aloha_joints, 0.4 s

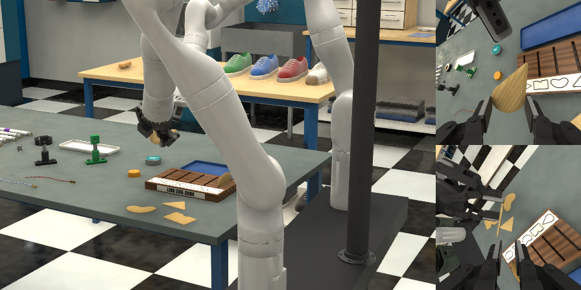R joints 3 21 -5 97 -42 67 48, 465 -83 215, -5 64 -77, 59 -60 -54, 18. L joints -27 29 -66 124 -56 -3 137, 474 19 174, 41 -64 -65, -83 3 -56, 44. Camera -437 1580 672, 41 -87 -28, -91 -42 -1
[-0.475, 0.509, -1.154, 2.160, -0.980, -0.054, 2.383, 0.52, 0.050, 0.360, -0.089, 1.697, -0.731, 1.164, 0.841, 0.21]

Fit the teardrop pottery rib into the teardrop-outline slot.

[-0.484, 0.569, -1.197, 2.142, -0.942, -0.092, 2.395, 0.47, 0.094, 0.423, -0.077, 1.613, -0.776, 1.169, 0.637, 0.21]
